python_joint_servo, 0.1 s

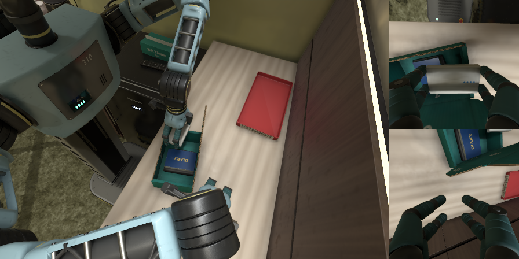R joints 96 34 -80 73 104 -92 -46, 564 -135 1079, 2 31 -95, 5 95 31, 25, tips 19 -21 131, 19 21 131, -19 21 131, -19 -21 131. L joints 123 26 -121 119 -69 64 173, 372 67 967, 0 0 -100, -6 100 0, 85, tips 19 49 131, 19 -52 132, -19 -51 131, -19 50 131. Torso joints 693. Base. Camera 550 -237 1534, -19 50 -84, 91 42 4
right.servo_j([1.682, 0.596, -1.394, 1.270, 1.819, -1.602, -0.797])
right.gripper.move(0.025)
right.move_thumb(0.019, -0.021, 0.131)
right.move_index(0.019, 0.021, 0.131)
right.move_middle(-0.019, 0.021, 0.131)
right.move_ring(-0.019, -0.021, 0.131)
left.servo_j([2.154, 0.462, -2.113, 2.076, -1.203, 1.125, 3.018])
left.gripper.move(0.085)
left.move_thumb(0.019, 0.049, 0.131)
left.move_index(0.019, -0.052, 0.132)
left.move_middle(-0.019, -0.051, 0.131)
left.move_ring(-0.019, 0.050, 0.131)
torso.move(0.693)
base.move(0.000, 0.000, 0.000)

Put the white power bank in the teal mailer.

right.servo_j([1.682, 0.595, -1.394, 1.267, 1.819, -1.601, -0.799])
right.move_thumb(0.019, -0.020, 0.131)
right.move_index(0.019, 0.020, 0.132)
right.move_middle(-0.019, 0.020, 0.132)
right.move_ring(-0.019, -0.020, 0.131)
left.servo_j([2.233, 0.318, -2.197, 1.989, -1.072, 1.029, 3.028])
left.gripper.move(0.071)
left.move_thumb(0.019, 0.021, 0.130)
left.move_index(0.019, -0.006, 0.126)
left.move_middle(-0.019, -0.005, 0.124)
left.move_ring(-0.019, 0.003, 0.122)
